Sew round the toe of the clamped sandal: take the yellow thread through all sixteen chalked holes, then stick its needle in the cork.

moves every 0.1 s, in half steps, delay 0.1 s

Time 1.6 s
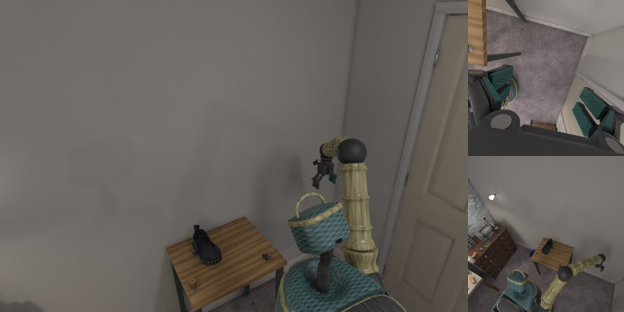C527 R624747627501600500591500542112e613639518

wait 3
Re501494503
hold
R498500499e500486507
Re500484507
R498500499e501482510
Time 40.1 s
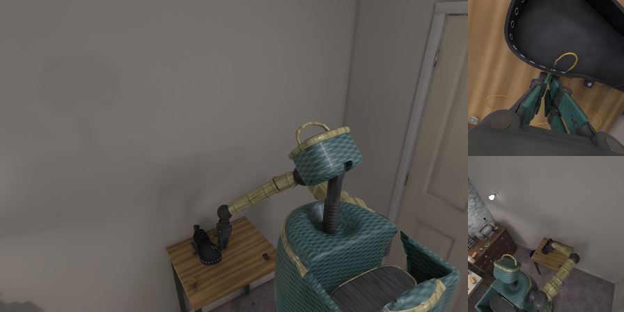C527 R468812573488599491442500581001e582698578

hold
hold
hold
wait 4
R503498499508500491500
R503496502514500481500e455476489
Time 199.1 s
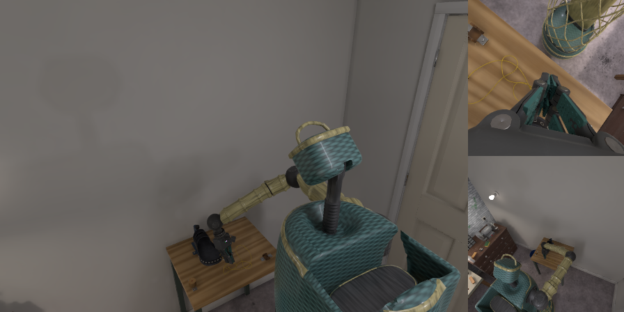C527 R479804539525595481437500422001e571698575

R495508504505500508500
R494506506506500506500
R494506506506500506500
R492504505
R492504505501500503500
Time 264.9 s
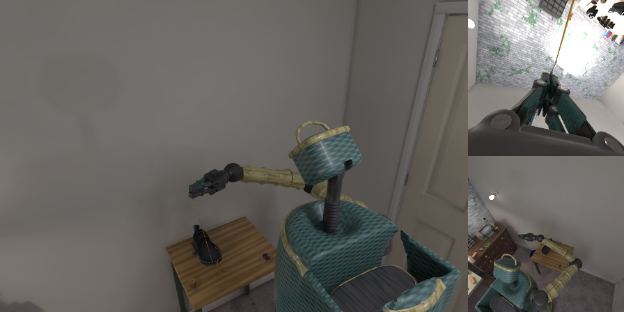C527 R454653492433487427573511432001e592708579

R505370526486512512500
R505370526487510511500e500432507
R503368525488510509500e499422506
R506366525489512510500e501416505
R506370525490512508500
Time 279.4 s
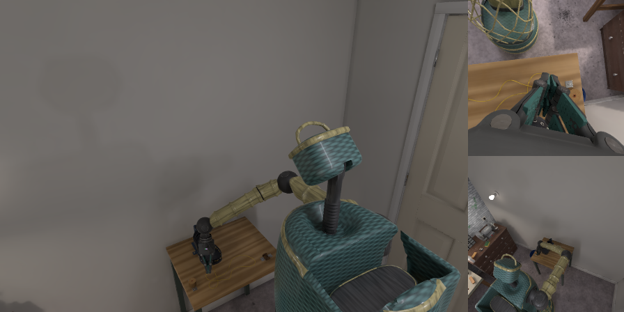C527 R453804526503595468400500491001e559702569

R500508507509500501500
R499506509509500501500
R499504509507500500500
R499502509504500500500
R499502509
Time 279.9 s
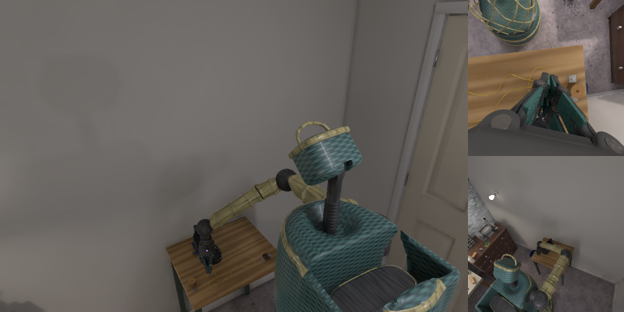C527 R453805528502597476400500491001e558700569

R498502511502500501500
R500502512
R501502510
R499502509
R499500509
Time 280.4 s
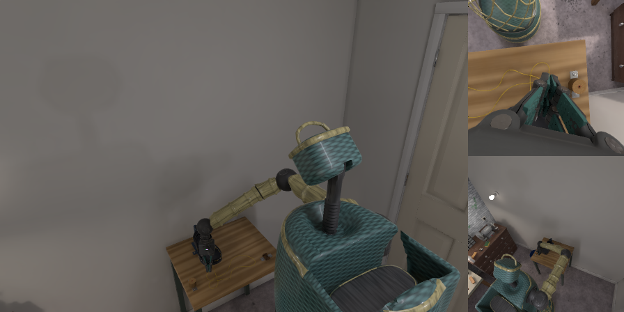C527 R452806531502597477400500491001e558700569

R498500511
R498500511
R499502509
R500502512
R499500509
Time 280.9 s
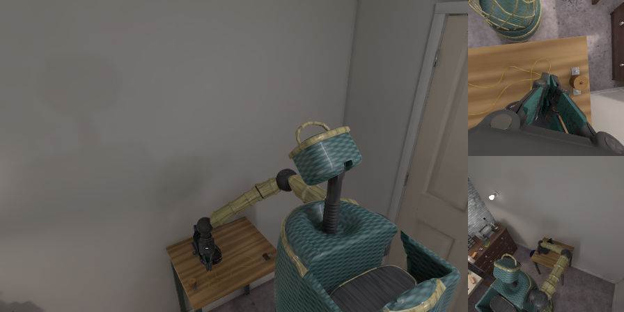C527 R452806534502597477400500491001e558700569

R500500504
hold
hold
hold
R500498500500500500510
R500498500500500500506
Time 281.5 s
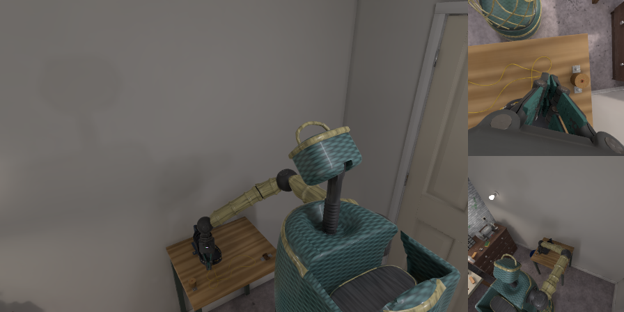C527 R452806534502597477400500491010e559700569

hold
hold
R500496500
R499486497
R499476497501500498500
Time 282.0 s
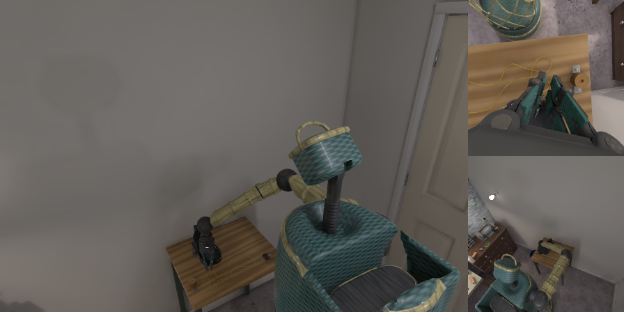C527 R452806534502597477400500491012e559700570

R499472497
R499478497
R501488498
R500494500
R500498500
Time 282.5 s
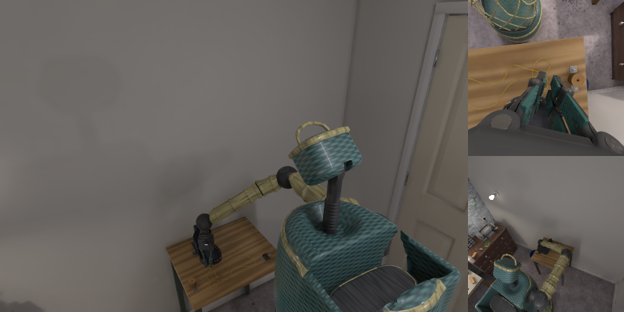C527 R452801534503597477400501491012e559696570

hold
hold
hold
R499498506504500500500
R497498517511502502500
R496498533520502503500
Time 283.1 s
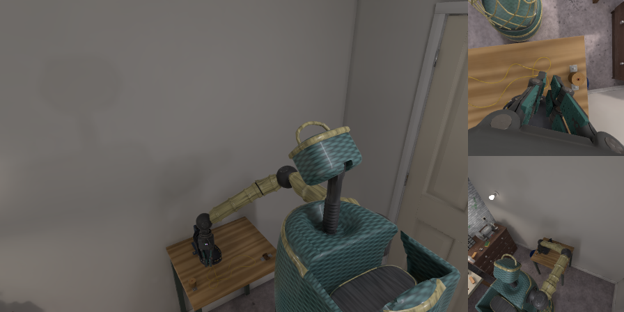C527 R452800537502598482400500492012e558695570

R498498546529502502500
R497498555534500502500
R496500556536502503500
R498512550534502502500e477476488
R497524536527500502500e477494488
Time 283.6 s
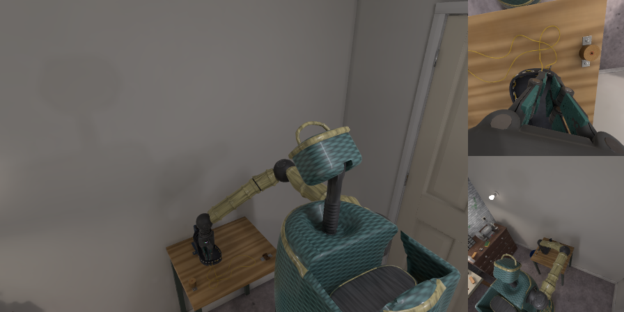C527 R451802550500599512400501493012e554685568

R499532518515500502500
R500534504
R502526497
R499512497
R499504497
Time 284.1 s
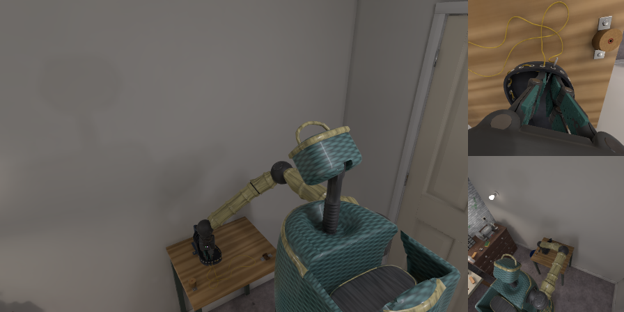C527 R451808551499599516400500493012e551687566

hold
R501500498501500498488
hold
R500500500500500500500
hold
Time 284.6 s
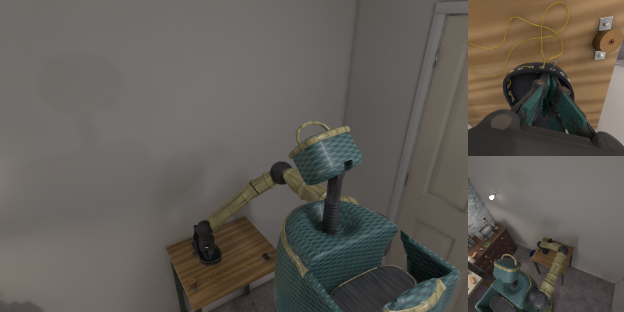C527 R451808551499599516400500493001e551688566

hold
hold
R500498500504500500500
R501496503509500501500
R499496509516500500500
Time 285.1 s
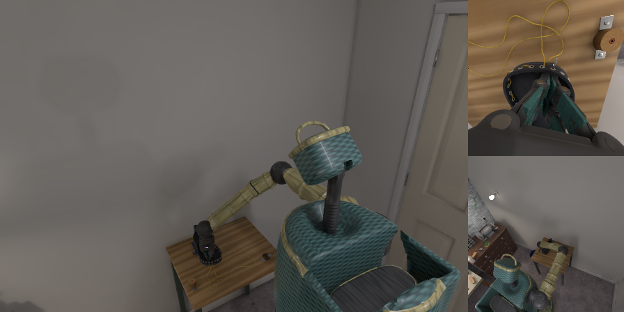C527 R451808551499598519400500493001e550686566

R500496516521500501500
R497496520518500501500
R498498522512500500500
R497496528503498499500
R496492533493496500500
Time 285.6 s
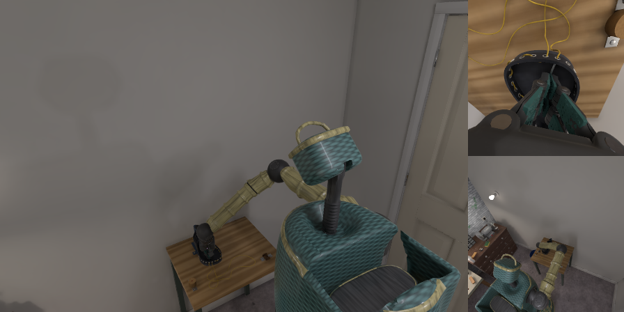C527 R450807557499595531400501492001e547683564

R496482533479498499500
R497474524471500498500
R499480502466500498500
R499496478464498497500
R500508462464500497500
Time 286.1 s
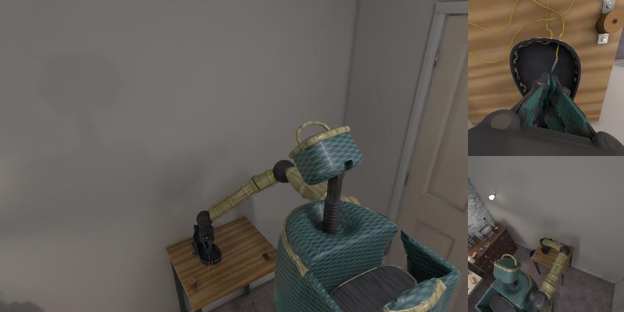C527 R450803560500600506400501491001e555689569

R500514458466500498500
R500518469475500499500
R499520486487500499500
R500516493494500499500
R499510497
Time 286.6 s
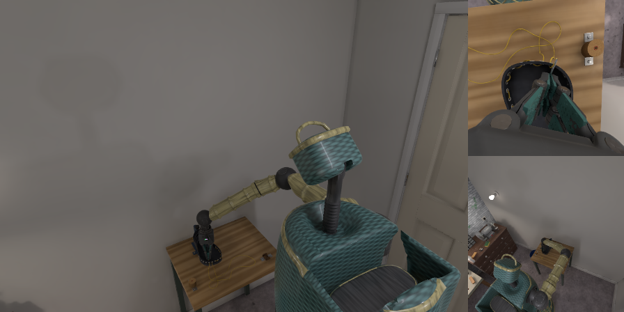C527 R450808553502599486400501491001e557698569

hold
R503502499500500500510
R502500501500500500506
R500500500
hold
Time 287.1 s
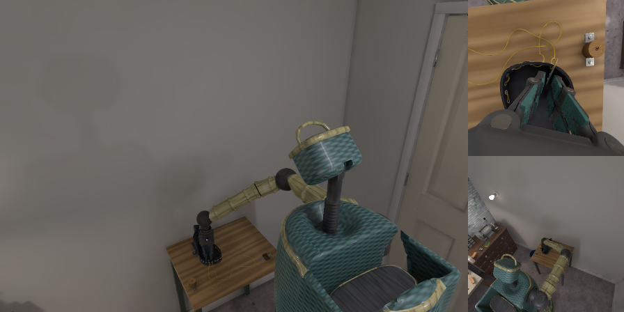C527 R450808553502599486400501491012e557699569

hold
R501492498496500500500
R499482497491500499500
R501468494482500499500
R501460487473500498500
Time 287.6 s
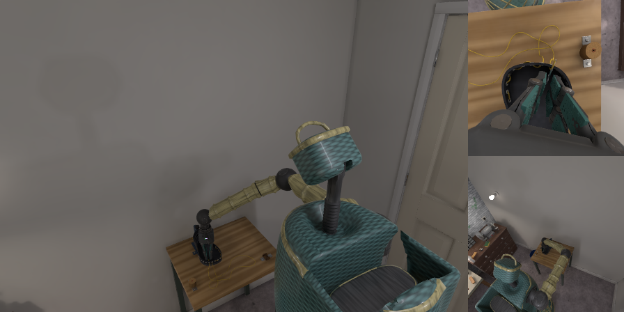C527 R450803552503597477400501491012e559699570

R501466479469500497500
R501478475466500498500
R502486471464500497500
R503490469463500496500
R504496467464500497500
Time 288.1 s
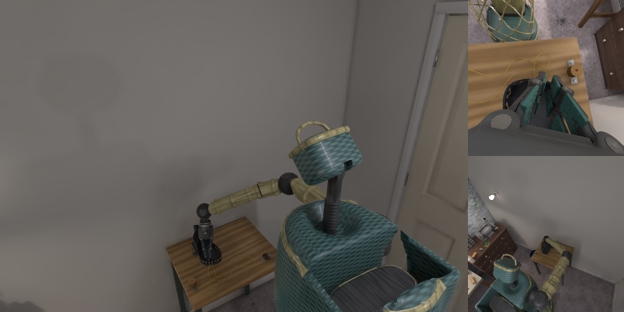C527 R450798546505587450400500491012e561709569

R503500469466500498500
R502502478476500497500
R501502487487500499500
R500500493493500500500
hold
